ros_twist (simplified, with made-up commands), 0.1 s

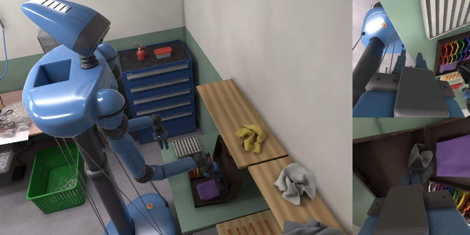R 571 -175 138, 60 -7 -80, -79 9 -60, 7. L 293 186 118, 9 -25 -96, 84 -49 21, 30. Base. Camera 201 -1064 1463, 12 75 -66, 97 -24 -9

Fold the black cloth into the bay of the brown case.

right_twist: {linear: {x: 0.023, y: -0.001, z: -0.041}, angular: {x: -0.03, y: -0.06, z: 0.00}}
right_gripper: {position: 0.005}
left_twist: {linear: {x: 0.000, y: 0.000, z: 0.000}, angular: {x: 0.00, y: 0.00, z: 0.00}}
left_gripper: {position: 0.030}
cmd_vel: {linear: {x: 0.000, y: 0.000}, angular: {z: 0.00}}
